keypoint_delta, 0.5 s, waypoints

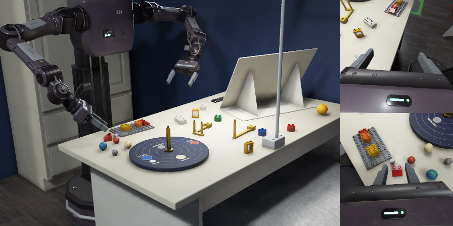R -269 546 1530, 72 68 14, 19 0 -98, 41. L 31 493 1977, -44 57 -69, -84 0 54, 110. Base. Camera 604, -1 31 95, 100 3 0

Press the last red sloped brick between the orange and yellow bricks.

R506540502508492501507492501 L500500500500500500500500500 B500500500
